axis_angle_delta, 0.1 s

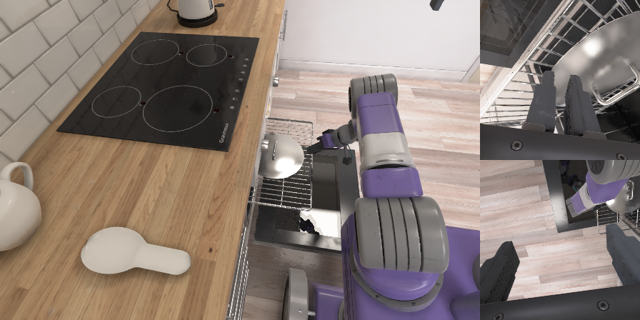R 426 58 1211, 0 0 -100, 0 100 0, 94. L 545 235 608, 16 57 -80, -48 76 44, 15. Camera -166 368 1426, 60 15 -79, 18 -98 -4

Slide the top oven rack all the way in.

right position: 0.0 0.0 0.0
left position: 0.1 -3.4 -1.2; rotation: -0.16 -0.76 0.63 9.5
